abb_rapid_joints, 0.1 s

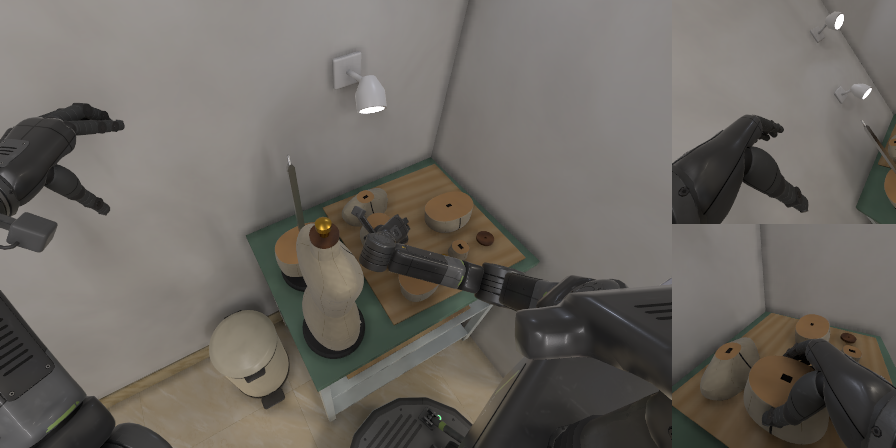R joints 29 26 -33 101 -21 -112 130, 508 -333 817, 54 -20 -82, -23 -97 9, 85, tips 16 -2 125, 21 97 125, 4 99 125, -13 98 122, -28 93 107. L joints 100 22 -30 51 87 -77 -29, 644 144 1316, 33 -47 -82, -47 67 -57, 96, tips 15 12 123, 21 -106 124, 4 -106 125, -13 -107 122, -28 -104 102. Torso joints 270. Base. Camera 164 170 1640, 44 -41 -80, -72 -70 -3
T_ROB_R: MoveAbsJ [28.7,25.7,-33.2,101.3,-20.8,-112.2,129.5], vmax, fine, tool0;
T_ROB_R: g_MoveTo 85.2;
T_ROB_R: Set_thumb [15.8,-2.2,124.7];
T_ROB_R: Set_index [21.0,97.1,125.4];
T_ROB_R: Set_middle [3.8,98.9,125.0];
T_ROB_R: Set_ring [-12.7,98.2,121.5];
T_ROB_R: Set_little [-28.0,93.4,107.3];
T_ROB_L: MoveAbsJ [99.9,22.2,-29.9,50.7,87.0,-77.4,-28.6], vmax, fine, tool0;
T_ROB_L: g_MoveTo 96.0;
T_ROB_L: Set_thumb [15.0,12.0,123.1];
T_ROB_L: Set_index [21.1,-105.7,124.2];
T_ROB_L: Set_middle [4.0,-106.2,125.3];
T_ROB_L: Set_ring [-12.6,-106.9,121.5];
T_ROB_L: Set_little [-28.1,-104.4,102.2];
Set_torso [269.7];
Set_base [0.0,0.0,0.0];

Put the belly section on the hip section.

T_ROB_R: MoveAbsJ [29.8,26.4,-33.7,102.2,-19.8,-113.4,129.3], vmax, fine, tool0;
T_ROB_R: g_MoveTo 70.5;
T_ROB_R: Set_thumb [16.6,35.1,123.2];
T_ROB_R: Set_index [20.1,76.4,126.8];
T_ROB_R: Set_middle [4.0,88.1,125.0];
T_ROB_R: Set_ring [-11.9,92.1,122.2];
T_ROB_R: Set_little [-28.0,93.3,107.4];
T_ROB_L: Set_index [21.1,-105.6,124.2];
